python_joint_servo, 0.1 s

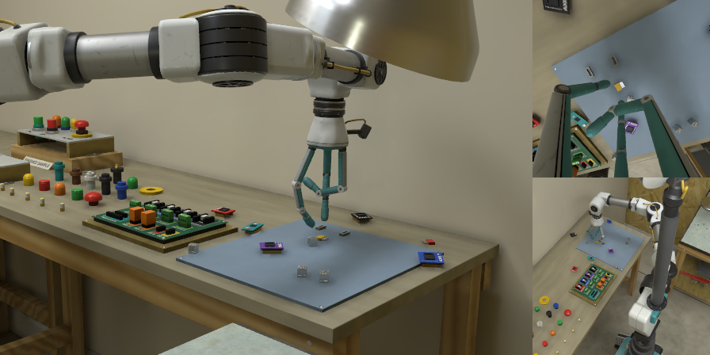R joints 109 61 -113 72 -80 82 -28, 602 -444 41, -1 1 -100, -81 -59 0, 55, tips 0 -31 200, -38 -22 123, -23 14 200. Torso joints 283. Base. Camera -448 -1244 418, 72 66 -22, 67 -74 2
arm.servo_j([1.898, 1.070, -1.966, 1.249, -1.402, 1.430, -0.490])
arm.gripper.move(0.055)
arm.move_thumb(0.000, -0.031, 0.200)
arm.move_index(-0.038, -0.022, 0.123)
arm.move_middle(-0.023, 0.014, 0.200)
torso.move(0.283)
base.move(0.000, 0.000, 0.000)

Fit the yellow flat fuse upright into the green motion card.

arm.servo_j([1.896, 1.068, -1.966, 1.247, -1.406, 1.424, -0.495])
